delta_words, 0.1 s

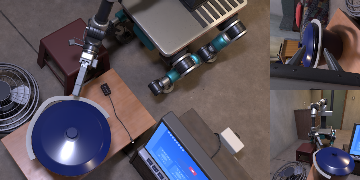R -29 1455 597, -25 32 -91, 5 95 32, 70. Camera 1892, 13 91 39, 99 -15 0

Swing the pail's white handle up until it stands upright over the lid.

R left 6 down 3 near 20 tipaway 2 tipleft 1
